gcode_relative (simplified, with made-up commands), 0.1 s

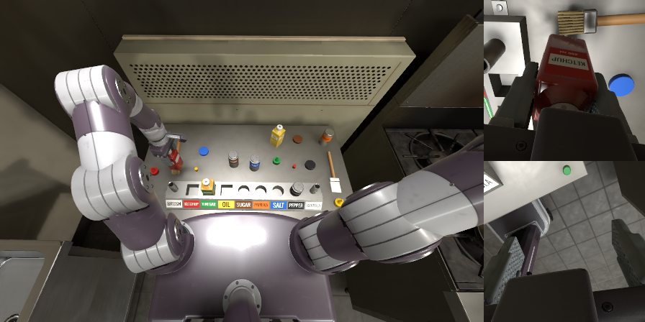R 165 -458 1073, 0 0 -100, -26 -97 0, 94. L 417 300 1010, 0 0 -100, 99 -17 0, 53. Base. Head 0 60. Camera 9 0 1689, 50 0 -87, 0 -100 0

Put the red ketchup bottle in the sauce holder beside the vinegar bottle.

T2 G91 G1 X-18.6 Y-17.9 Z0.0 A0.2 B-0.2 C2.2 S48.2
